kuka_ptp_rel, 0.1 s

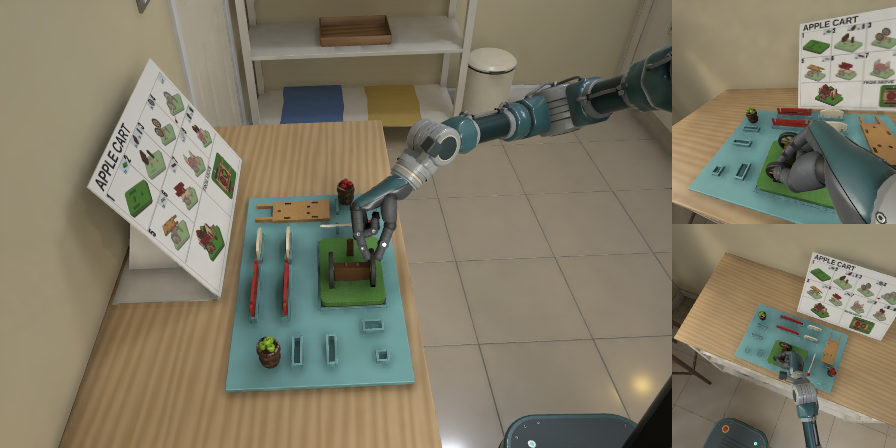R joints 20 48 -29 107 62 -43 45, 548 -114 83, 3 70 -72, 100 -2 3, 0, tips 15 38 125, 16 56 126, 7 45 65, -10 41 58, -22 42 52. Torso joints 748. Base. Camera 596 551 750, 1 -74 -67, -100 0 -2

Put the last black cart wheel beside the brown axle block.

PTP_REL {A1 -0.09, A2 -0.04, A3 -0.06, A4 -0.23, A5 0.11, A6 0.21, A7 -0.28}
